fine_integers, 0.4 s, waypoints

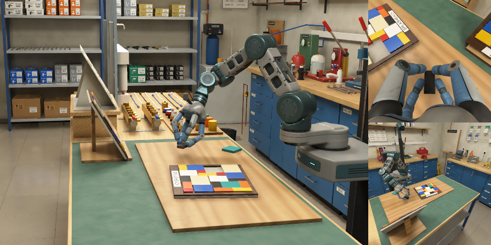R 610 -126 83, 48 44 -76, 8 -89 -46, 36, tips 0 -24 156, 20 0 155, 0 31 158, -31 0 158. Base. Camera 1061 1698 563, -24 -95 -22, -97 24 1
60970,-12574,8346,-25727,535,-6818,3612,0,-2394,15582,1989,0,15464,0,3118,15812,-3111,0,15781,0,0,0

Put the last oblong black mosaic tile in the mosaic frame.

59518,-5753,8421,-25894,4520,-7813,2461,0,-2781,15740,2795,0,15789,0,2613,15756,-2542,0,15759,-2,-1,1
